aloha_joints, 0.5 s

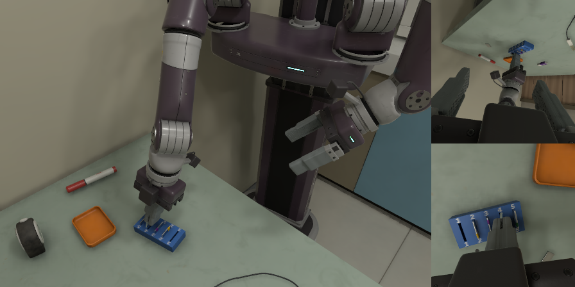R joints -21 73 2 72 -32 28 46, 564 -59 47, 20 -19 -96, 3 -98 20, 2. L joints 31 23 35 121 87 50 0, 361 170 207, 37 -67 -64, 88 48 0, 94. Torso joints 818. Camera 863 316 614, -65 -44 -62, -56 83 0
[0.537, 0.400, 0.613, 2.117, 1.524, 0.871, 0.008, 1.00, -0.359, 1.278, 0.039, 1.265, -0.555, 0.494, 0.796, 0.02, 0.818]

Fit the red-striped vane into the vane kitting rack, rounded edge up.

[0.537, 0.400, 0.613, 2.117, 1.524, 0.871, 0.008, 1.00, -0.325, 1.269, 0.040, 1.300, -0.427, 0.410, 0.651, 0.00, 0.818]
